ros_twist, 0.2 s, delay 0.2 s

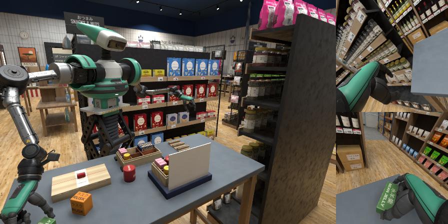R 378 -663 60, 38 9 -92, 21 -98 -1, 59, tips 15 -3 124, 15 97 125, 6 44 74, -10 40 66, -21 40 59. L 444 415 186, 35 0 -94, -94 2 -35, 27, tips 15 -18 125, 15 -76 126, 6 -43 74, -10 -40 66, -21 -39 59. Base. Camera 892 -828 518, -45 85 -26, 88 47 1

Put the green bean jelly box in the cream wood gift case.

right_twist: {linear: {x: 0.000, y: 0.000, z: 0.000}, angular: {x: 0.00, y: 0.00, z: 0.00}}
right_gripper: {position: 0.041}
right_thumb: {thumb_x: 0.004, thumb_y: 0.041, thumb_z: 0.001}
right_index: {index_x: 0.004, index_y: -0.044, index_z: 0.000}
right_middle: {middle_x: 0.000, middle_y: 0.000, middle_z: -0.006}
right_ring: {ring_x: 0.000, ring_y: 0.000, ring_z: -0.006}
right_little: {little_x: 0.000, little_y: 0.000, little_z: 0.000}
left_twist: {linear: {x: 0.000, y: 0.000, z: 0.000}, angular: {x: 0.00, y: 0.00, z: 0.00}}
left_gripper: {position: 0.027}
left_thumb: {thumb_x: 0.000, thumb_y: 0.000, thumb_z: 0.000}
left_index: {index_x: 0.000, index_y: 0.000, index_z: 0.000}
left_middle: {middle_x: 0.000, middle_y: 0.000, middle_z: 0.000}
left_ring: {ring_x: 0.000, ring_y: 0.000, ring_z: 0.000}
left_little: {little_x: 0.000, little_y: 0.000, little_z: 0.000}
cmd_vel: {linear: {x: 0.000, y: 0.000}, angular: {z: 0.00}}
